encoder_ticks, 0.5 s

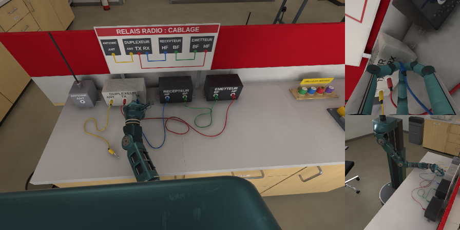R joints -114 25 66 56 28 120, -99 637 46, 0 91 -41, 0 -41 -91, 8, tips 0 -15 151, 10 6 151, -9 5 151. Torso joints 626. Base. Head 86 52. Camera 36 71 654, 4 61 -79, 100 -7 0
748,2332,2797,2689,2370,3413,8,0,-15,151,10,6,151,-9,5,151,626,0,0,2048,3025,2640

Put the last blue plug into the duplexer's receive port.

761,2379,2715,2632,2379,3480,19,0,9,137,-19,-11,127,19,-11,127,625,0,0,2048,3023,2641
